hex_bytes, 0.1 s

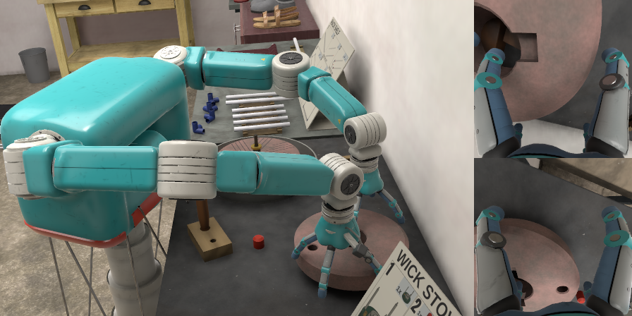R 142 720 849, -1 100 1, -89 -1 45, 126, tips 0 -87 114, 87 0 114, 0 87 114, -87 0 114. L 231 722 1030, 1 100 0, -89 1 45, 126, tips 0 87 114, 86 0 114, 0 -87 114, -86 0 114. Base. Camera 785, -4 47 88, 100 8 0

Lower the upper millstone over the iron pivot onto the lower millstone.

7FF80180880080080000080084F8457998008438007998438678008438017F780C80080080000080079B83F7A280084380086484185E800843800800800
